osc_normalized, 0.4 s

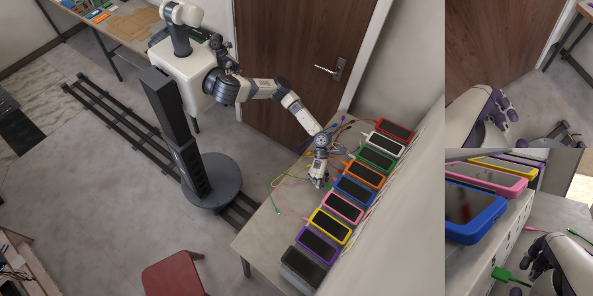R 213 -698 830, -1 -48 -88, -99 -12 7, 14, tips 17 26 106, 17 67 107, 7 44 74, -10 40 66, -22 39 60. L 365 63 946, -51 -44 -74, -86 21 46, 14, tips 17 -26 106, 17 -67 108, 7 -43 74, -10 -40 66, -21 -39 60. Base. Camera -452 -866 2104, 31 45 -84, 72 -69 -10

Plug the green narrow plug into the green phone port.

[-0.030, 0.344, 0.194, 0.000, 0.000, 0.000, 0.84, 0.000, 0.021, -0.006, 0.001, -0.017, -0.006, -0.006, 0.000, -0.001, 0.000, 0.002, -0.005, 0.005, 0.000, -0.001, 0.000, 0.000, 0.000, 0.000, 0.000, 0.000, 0.70, 0.000, 0.000, 0.000, 0.000, 0.000, 0.000, 0.000, 0.000, 0.000, 0.000, 0.000, 0.000, 0.000, 0.000, 0.000, 0.000, 0.000, 0.000]
